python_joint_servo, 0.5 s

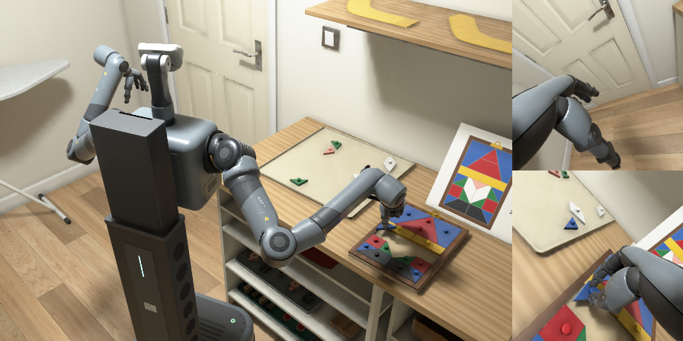R joints -44 44 56 113 80 -73 -24, 258 -641 64, 0 1 -100, 100 -6 0, 1, tips 16 33 124, 24 57 125, 6 44 70, -13 40 63. L joints 8 49 31 131 58 -108 16, 450 426 228, 0 0 -100, -100 0 0, 96, tips 17 13 122, 29 -106 123, 6 -107 125, -18 -107 121. Torso joints 575. Base. Camera -998 -796 1105, 74 36 -57, 42 -91 -3
right.servo_j([-0.771, 0.768, 0.979, 1.977, 1.403, -1.270, -0.411])
right.gripper.move(0.001)
right.move_thumb(0.016, 0.033, 0.124)
right.move_index(0.024, 0.057, 0.125)
right.move_middle(0.006, 0.044, 0.070)
right.move_ring(-0.013, 0.040, 0.063)
left.servo_j([0.132, 0.852, 0.542, 2.284, 1.008, -1.888, 0.277])
left.gripper.move(0.096)
left.move_thumb(0.017, 0.013, 0.122)
left.move_index(0.029, -0.106, 0.123)
left.move_middle(0.006, -0.107, 0.125)
left.move_ring(-0.018, -0.107, 0.121)
torso.move(0.575)
base.move(0.000, 0.000, 0.000)

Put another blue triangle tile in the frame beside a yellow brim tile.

right.servo_j([-0.771, 0.760, 0.967, 1.975, 1.388, -1.258, -0.412])
right.gripper.move(0.000)
right.move_thumb(0.017, 0.038, 0.123)
right.move_index(0.024, 0.053, 0.124)
right.move_middle(0.006, 0.044, 0.071)
